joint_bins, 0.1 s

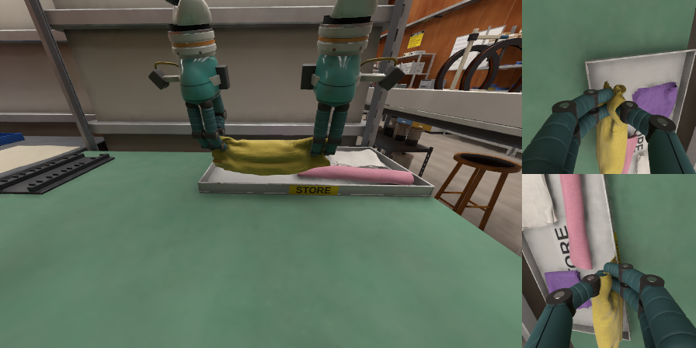R joints 106 49 -95 97 87 -70 -98, 526 -110 107, 27 -5 -96, -95 16 -28, 0, tips 0 -9 146, 12 2 146, -12 4 148. L joints 113 44 -107 88 -80 56 55, 557 85 107, 27 -5 -96, 95 -17 27, 0, tips 0 11 145, 12 -3 146, -12 -2 147. Torso joints 483. Base. Head 0 26. Camera 200 0 211, 90 0 -44, 0 -100 0

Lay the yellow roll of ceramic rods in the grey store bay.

127 126 128 122 128 128 125 0 128 128 128 128 128 128 128 128 128 126 126 129 121 129 129 124 0 128 128 128 128 128 128 128 128 128 128 128 128 128 128 128
